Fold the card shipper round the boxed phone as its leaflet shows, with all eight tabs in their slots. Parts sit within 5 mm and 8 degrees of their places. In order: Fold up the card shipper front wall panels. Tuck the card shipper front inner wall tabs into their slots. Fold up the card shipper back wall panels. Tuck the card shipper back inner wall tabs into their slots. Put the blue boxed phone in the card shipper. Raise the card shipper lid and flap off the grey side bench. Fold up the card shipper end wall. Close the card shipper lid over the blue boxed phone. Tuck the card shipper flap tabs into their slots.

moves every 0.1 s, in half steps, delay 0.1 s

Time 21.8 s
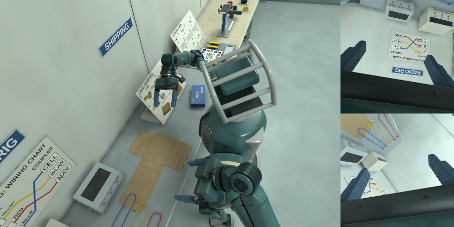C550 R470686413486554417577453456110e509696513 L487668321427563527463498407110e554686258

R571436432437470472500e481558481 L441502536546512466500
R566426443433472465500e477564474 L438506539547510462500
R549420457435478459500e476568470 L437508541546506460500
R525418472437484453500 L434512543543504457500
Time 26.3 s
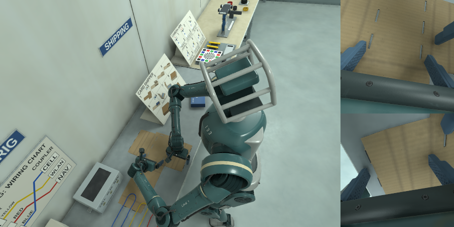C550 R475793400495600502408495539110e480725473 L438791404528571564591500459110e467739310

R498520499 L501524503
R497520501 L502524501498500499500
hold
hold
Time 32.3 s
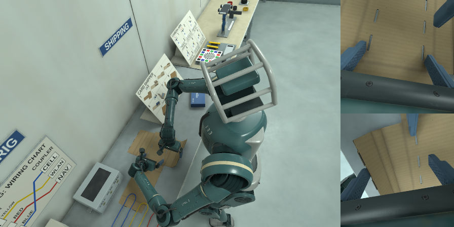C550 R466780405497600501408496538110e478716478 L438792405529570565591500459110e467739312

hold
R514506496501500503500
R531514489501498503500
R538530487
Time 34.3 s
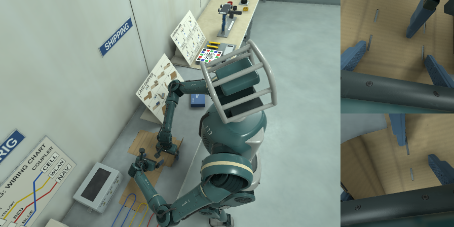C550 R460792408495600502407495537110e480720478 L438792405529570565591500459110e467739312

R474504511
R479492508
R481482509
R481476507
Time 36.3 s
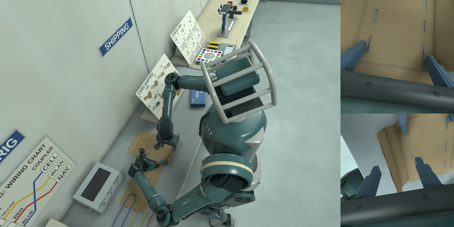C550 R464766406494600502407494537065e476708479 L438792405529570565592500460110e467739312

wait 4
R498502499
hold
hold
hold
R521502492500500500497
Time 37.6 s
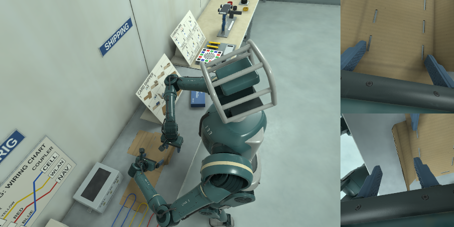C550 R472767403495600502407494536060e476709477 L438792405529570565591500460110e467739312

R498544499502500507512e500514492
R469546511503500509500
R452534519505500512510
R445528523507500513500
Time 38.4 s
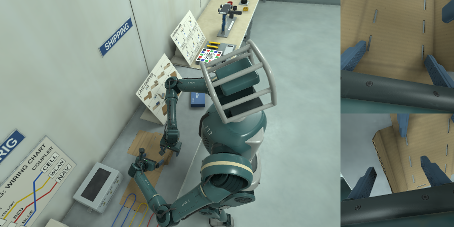C550 R463780407481598507409480535084e476713476 L438792405529570565591500460110e467739312

R474526511501500503484
R479516508499500497500
R481506509495500494474
R477502507495500490500
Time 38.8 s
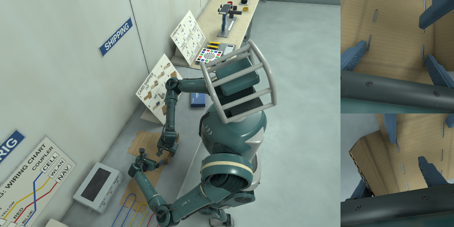C550 R457784409479597508409477535071e477714477 L438792405529570565592500460110e467739312

R479506508495500488489
R486512504494500486500
R492518504495500484495
R497522501496500486500
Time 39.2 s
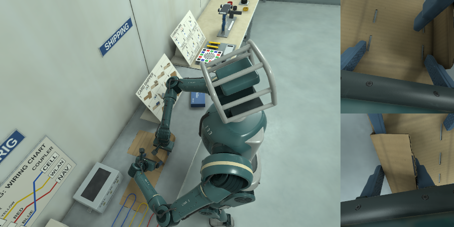C550 R454785410487599504407487535052e478714479 L438792405529570565592500460110e467739312

R500524500497502491493
R503518499498502493500
R502516501499500496490
R503506499499500497500
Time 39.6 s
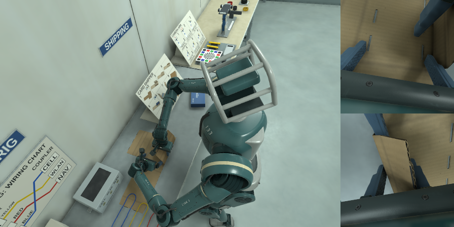C550 R455789409496600501407496536042e478716478 L438792405528570565592500460110e467739312

R502498501499502497490
R502492501499502497500
R499488502501500498492
R497488501500500500500e496486501 L506524494498502499500
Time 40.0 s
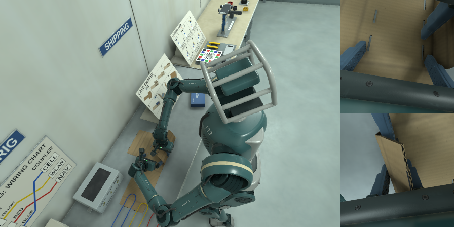C550 R457789409500600500407500536027e479716479 L438792405529570565592500460110e467739312

R493494502 L506524494500502500500
R493508502 L506524494501500498500
R493522502 L506524495501500498500
R496522501
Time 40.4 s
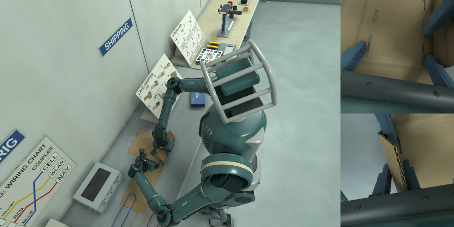C550 R457788409501600500407501535023e478715479 L437792405529569567591500460110e467740312

L506524494497502501500
hold
R495518503
R495516503502502501512
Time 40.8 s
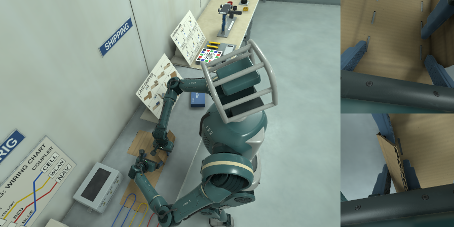C550 R457789409501600499406501535024e479716479 L438792405530567568591500459110e468740311

R500506500
R509486497502500501531
R522446490501500503500
R529410486501500504519
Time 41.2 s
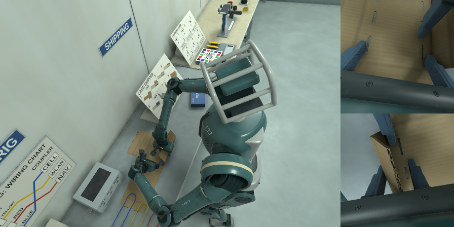C550 R458788408501600500407501536045e478716479 L438792405530567568591500459110e468741311

R534396485503500505500
R533402487504500508500
R521440492
R508480496
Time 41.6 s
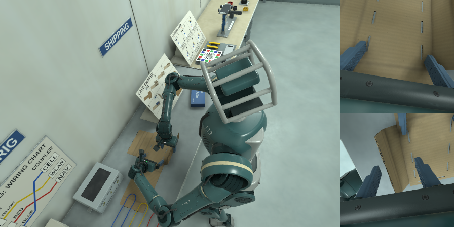C550 R464768406496600501407496536064e476707480 L438792405530567568591500459110e468740311

hold
hold
R524504491e496498492
R550506480500500500496e492502485 L504524495493500502500
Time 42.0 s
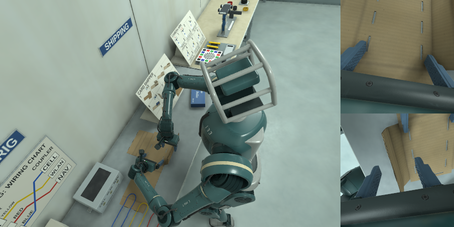C550 R466765405495600502407495536064e476706479 L438792405530567568591500459110e468740311

R564508476 L504524495491500503500
R559514478500500500503
R531530489501498503500
R497546501502498507508
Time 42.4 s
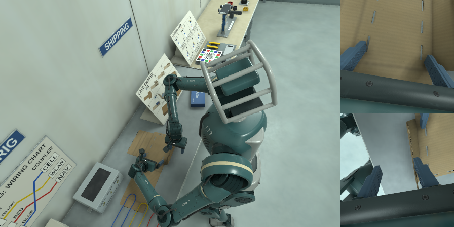C550 R477767401495600502407495536064e474708475 L438792405530569566591500459110e467740311

R459546517505500510500
R431536527505502512509
R428530528505500512500
R442528524505500512504
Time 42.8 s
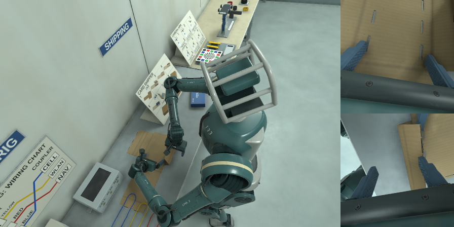C550 R471775403488599504407487535080e475710475 L438792405530569566591500459110e467740311

R455530517507500513500 L502524494
R462532515505500512500
R469532513502500507500
R474528511501502503484
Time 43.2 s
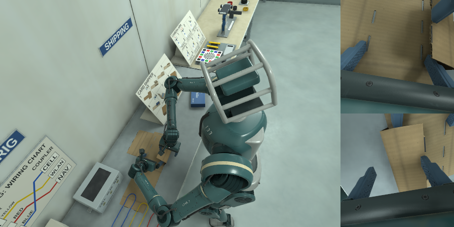C550 R461781407478597508409477534084e476711476 L438792405530569566591500459110e467740311

R476518509499502496500
R479508506497500491474
R481502507495500488500
R484504505496500486489e500490506
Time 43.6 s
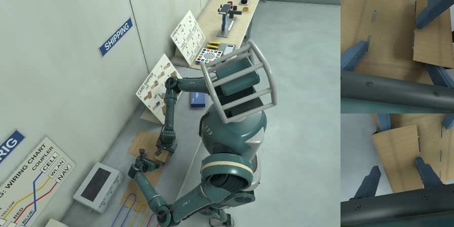C550 R455785409481598507409480535058e477712478 L438792405530569566591500459110e467740311

R488512505495500484500
R491520503495500484495
R497524501494500486500
R500524500495500490493
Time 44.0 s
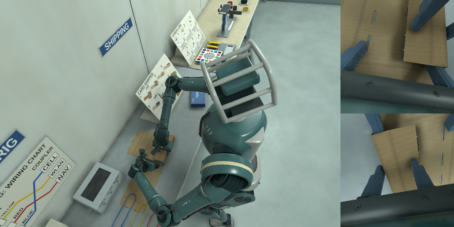C550 R454786410491599504407490535049e477712478 L438792405530569566591500459110e467740311

R503522499498500493500
R502518501499502496487
R504512499499502496500
R504504501499500497490
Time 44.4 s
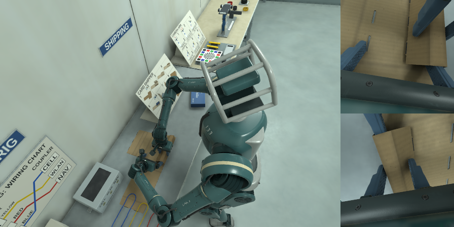C550 R455788409497600501406497535038e478713478 L438792405530568567591500459109e468740312

R506498500499500496490
R509494499499500496490
R507494498499500496490
R504498499499502497490 L502524494497500501500
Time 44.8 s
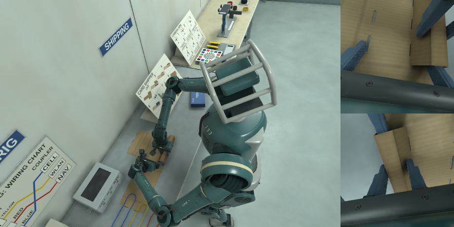C550 R456788409499600500406499535034e478713478 L438792405530568567591500459110e468740311

R502510501499502497490 L501524496500500500500
R502522501499500496490
R502524501499500496500
hold
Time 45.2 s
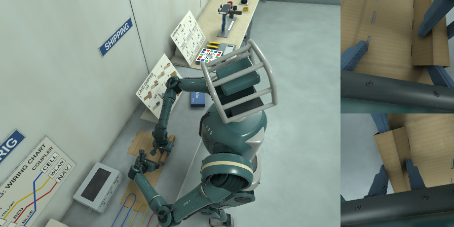C550 R456788409499600500406499535033e478714478 L438792405531567568591500459110e468740312

L501524496497500501500
hold
hold
R502506501
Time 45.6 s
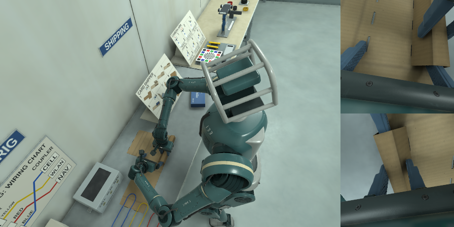C550 R456788409498600500406499535033e478714478 L438792405531566569591500459110e468741312

R502492501
R502488501
hold
hold
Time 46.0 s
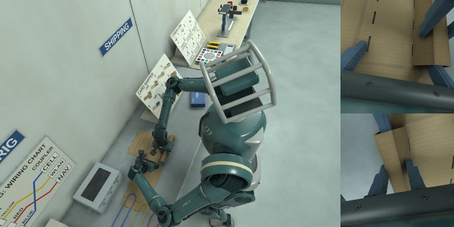C550 R456787409499600501406498535033e478714479 L438792405531566569591500459110e468741311

hold
R501488498
R501486498
R501486498
hold
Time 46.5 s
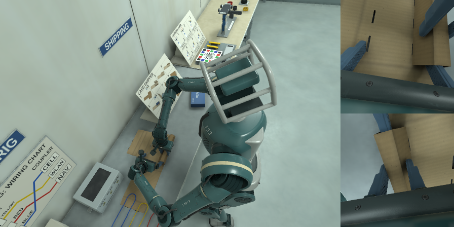C550 R456787409499600501406499535033e478713479 L438792405531566569591500459110e468741311

hold
hold
R498492499
R498488499
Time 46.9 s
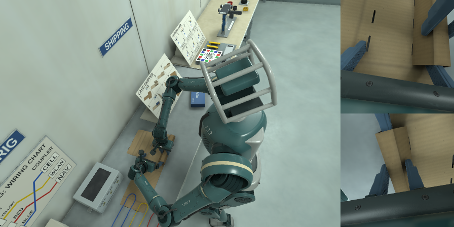C550 R456786409499600500406499535031e478713479 L438792405531566569591500459110e468741311

R498488499499502497490
R497492501
hold
hold
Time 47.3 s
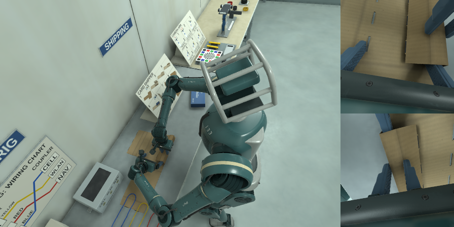C550 R456784409500600500406500535024e478712479 L438792405531566569591500459110e468741312

hold
hold
R497514501500500500508
R497530501
R500540500
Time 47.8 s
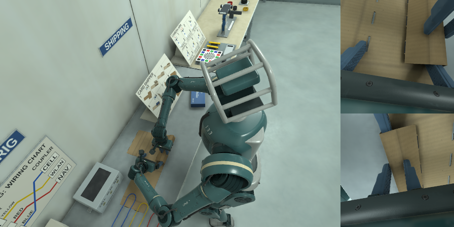C550 R456785409500600500406500535025e478712479 L438792405531566569591500459110e468741312

R502546501e500516492 L502524494496500501500
R502546501
hold
L501524496493500502500
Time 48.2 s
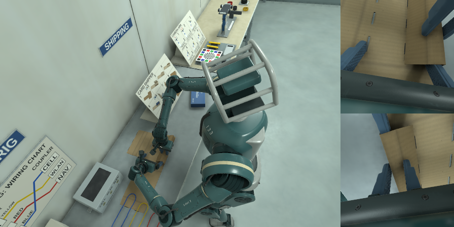C550 R456786409498600500406498535024e477712478 L438792405531565570591500459109e468741312

hold
hold
hold
R506522500 L502524494
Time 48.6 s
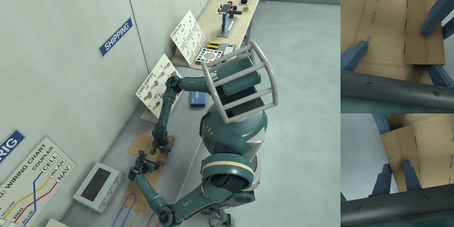C550 R456786409498600501406498535024e477713478 L438792405531564570591500459109e469741312

R507508498
R507526498 L502524494491500503500
R507550498
R507554498
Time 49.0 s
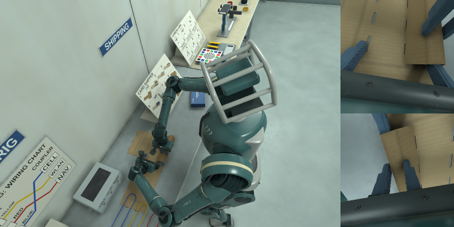C550 R456786409498600500406498535024e477713479 L438792405531564570591500459109e469741311

R506554500
L502524494
hold
hold
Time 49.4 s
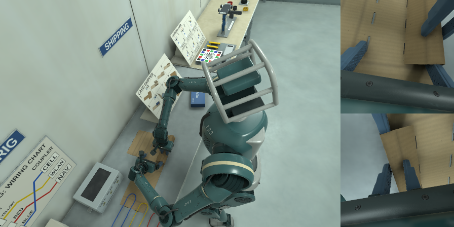C550 R456787409497600501407497535024e478713478 L438792405531564570591501459109e469741312

hold
R501526503 L502524494489500503500
R497508503
R494528505
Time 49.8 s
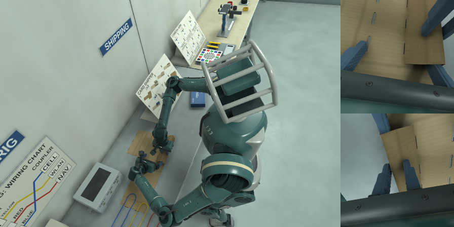C550 R456786409498600500406498535024e478713479 L438792405531564570591500459109e469741311

R495554503 L502524492488500505500
R495560503
L500524494
R494504500501500498500 L494506500501500498500
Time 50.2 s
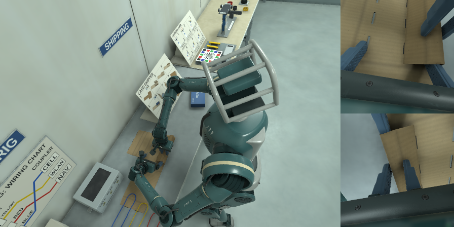C550 R456787409498600500406498535024e478713478 L438792405531564571591501460108e469741312

L494506500498500499500
hold
hold
hold
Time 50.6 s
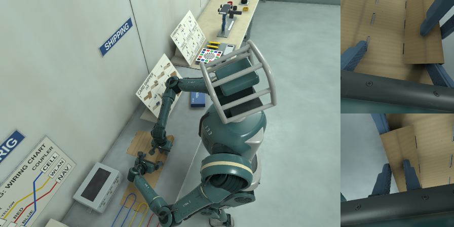C550 R455786409499600500406499535024e477713478 L437792405532562571591500459109e469742312

R502500501499500497513 L500510500490498505500
R503496503499502497524 L498516499485498508500
R498498506500502500500 L498520499483498507500
R492506506501500503520 L500524500483498507500
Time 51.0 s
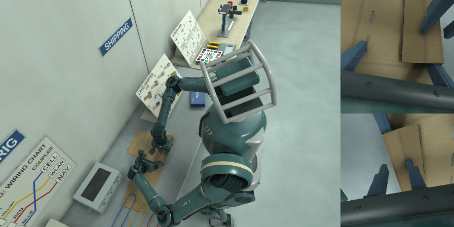C550 R455785409499600500407499536044e478713479 L437792405530568567591499459109e467740312

R490512505501500503500 L500524500
R492516504501500503500
R495518503501500503500
R496518501499500502495
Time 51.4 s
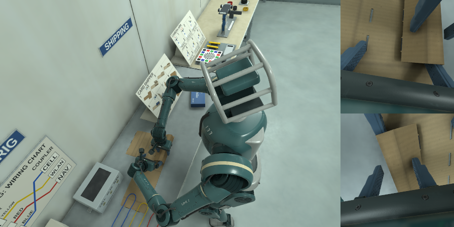C550 R454787410497600501407497535055e478713479 L437792405529571564591499459109e466739312

R497518501500500500500 L500524500495498503500
R502518501501500498489
R504516499499500497500
R509516497497500495491
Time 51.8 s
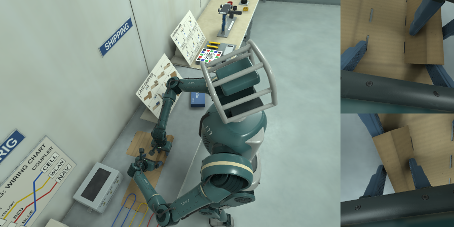C550 R453789410496600501407496536044e478715478 L437792405529571564591499459109e466739312

R512518495498500493500
R517518493497500491490
R519518493496500492490
R521518492496500492490
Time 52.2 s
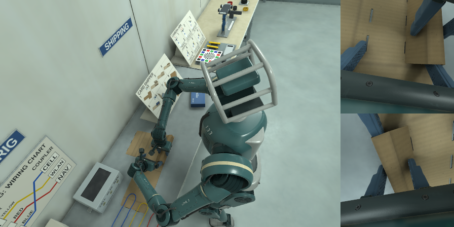C550 R453789410497600501407497536041e478715478 L437792405529571564591500459109e466739312

R521518492
R521518492497500491490
R519518491497500491490
R519520493495500490490
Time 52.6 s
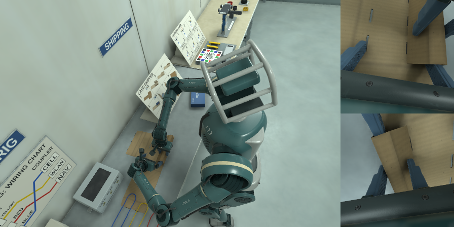C550 R454789410496600502407496535038e478715478 L437792405529571564591500459110e466739312

hold
R517520493
hold
R512518495495496490500 L500524500492498504500
R509516499495492490500 L500524500491498503500
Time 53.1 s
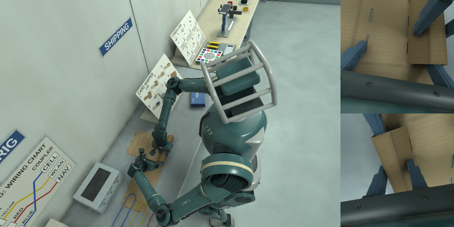C550 R454789410496600502407496535037e478715478 L437792405529571564591500459110e466739312

L499524497488498505500
R509514499 L499524497486498506500
L499524497486496506500
L499524497486496506500
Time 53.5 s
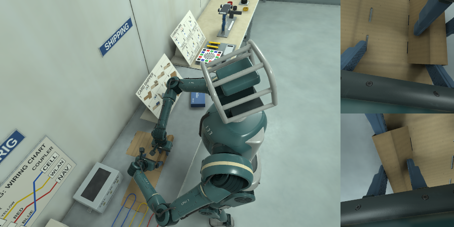C550 R454789410497600501406497533037e478715479 L437792405529573562591500458110e466738312

L499524497
R509514499498500493490
hold
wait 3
R504508501499500497514
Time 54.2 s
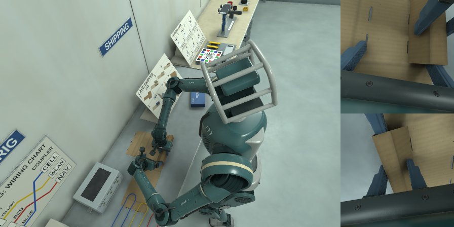C550 R454789410498600501405497532036e478715479 L437792405528574561591500458110e465738312

R499502502499500502524
R497490503503500511500
R499476502506500521529
R512470495507500523500
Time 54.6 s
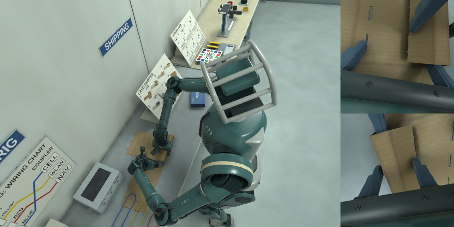C550 R454787410491600503406491532061e478714479 L437792405528575559591500458110e465737312

R526468489505500516513e492482493
R538468485
R547468483499500496490
R561468479496500486500
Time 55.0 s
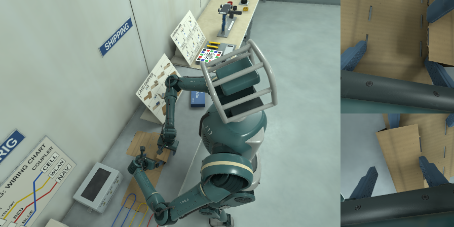C550 R461780408482598506407481532077e477711478 L437792405528576559591499458110e465737313

R563470478495500484500 L499524497496496501500
R542482486495500488500
R516496495
R500502500
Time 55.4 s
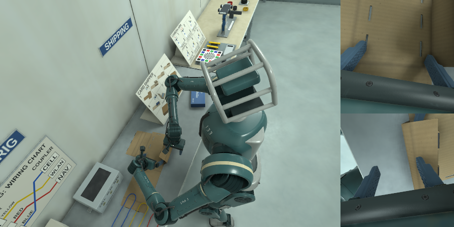C550 R471775405490599503406489532068e476710478 L437792405528576559591499458110e465737313

hold
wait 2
L499514497495498503500
L498504499
L495502503504488501500
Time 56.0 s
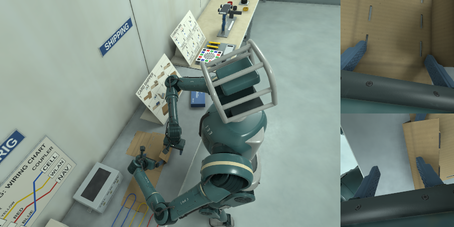C550 R471775405490599503406490532068e477711478 L437792405527577558591499458110e465737313

L492500506511478499500
L494506505509482499500
L497512503
L499522502
